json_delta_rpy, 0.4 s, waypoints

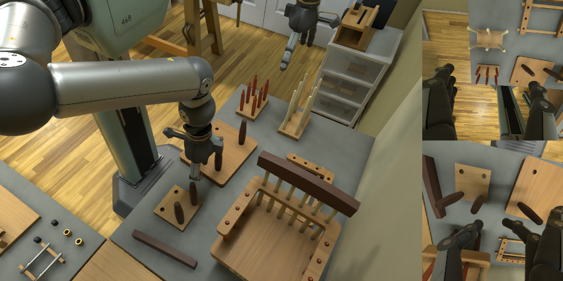R 451 -190 172, 1 1 -100, -25 97 1, 33, tips 0 -26 145, 23 100 132, 0 25 147, -23 103 129. L 513 225 317, 0 0 -100, 0 -100 0, 126, tips 0 76 145, 23 -74 147, 0 -74 147, -23 -74 147. Base. Camera 694 -522 823, -33 52 -79, 84 54 0

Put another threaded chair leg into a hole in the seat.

{"right": {"position": {"x": -3.4, "y": -91.1, "z": -6.9}, "rotation": {"roll": -0.7, "pitch": -0.1, "yaw": 43.5}, "thumb": {"thumb_x": 0.0, "thumb_y": 0.3, "thumb_z": 0.1}, "index": {"index_x": 0.0, "index_y": 4.0, "index_z": -4.0}, "middle": {"middle_x": 0.0, "middle_y": 0.0, "middle_z": 0.1}, "ring": {"ring_x": 0.0, "ring_y": -0.3, "ring_z": 0.3}}, "left": {"position": {"x": -0.2, "y": 0.3, "z": -0.5}}, "base": {"forward": 0.0, "left": 0.1, "turn_left": 0.0}}
